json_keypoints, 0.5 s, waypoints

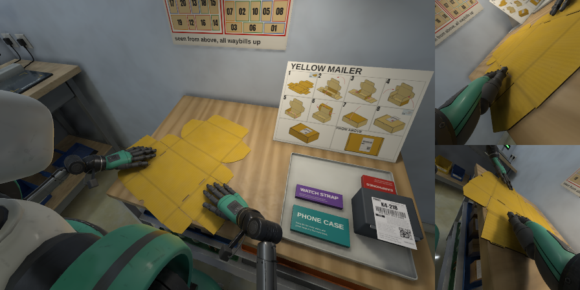R 350 -196 744, 14 21 -97, 52 81 25, 30, tips 55 104 74, 28 143 98, 6 155 100, -17 145 97, -40 121 88. L 414 208 744, 22 -13 -97, -81 53 -25, 29, tips 56 -104 74, 27 -143 98, 4 -154 101, -17 -145 97, -40 -122 85. Base. Camera 102 -327 1392, 61 30 -73, 35 -93 -9
{"right": {"points": [334.0, -221.7, 859.9, 337.5, -216.6, 737.6, 363.5, -176.2, 750.1], "thumb": [55.2, 104.2, 74.1], "index": [28.0, 143.1, 97.7], "middle": [5.6, 154.7, 100.4], "ring": [-17.1, 145.3, 97.4], "little": [-39.6, 120.6, 88.3]}, "left": {"points": [387.7, 223.5, 860.3, 393.5, 220.8, 738.0, 433.5, 194.5, 750.5], "thumb": [55.6, -104.2, 74.0], "index": [26.6, -142.8, 98.0], "middle": [4.4, -154.4, 100.6], "ring": [-17.4, -144.6, 97.5], "little": [-39.8, -122.5, 85.0]}, "base": [0.0, 0.0, 0.000]}

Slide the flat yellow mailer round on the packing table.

{"right": {"points": [413.8, -241.4, 856.5, 416.0, -237.2, 734.1, 437.9, -195.3, 745.6], "thumb": [55.2, 104.2, 74.0], "index": [25.9, 143.5, 95.0], "middle": [2.5, 151.8, 104.5], "ring": [-17.7, 143.4, 99.1], "little": [-40.1, 122.7, 85.2]}, "left": {"points": [383.6, 210.4, 855.8, 388.3, 208.8, 733.4, 430.6, 186.6, 745.2], "thumb": [55.4, -104.3, 73.9], "index": [27.0, -143.5, 95.1], "middle": [3.9, -152.0, 102.9], "ring": [-17.3, -144.5, 97.5], "little": [-40.1, -122.8, 85.0]}, "base": [0.1, 0.1, 0.000]}
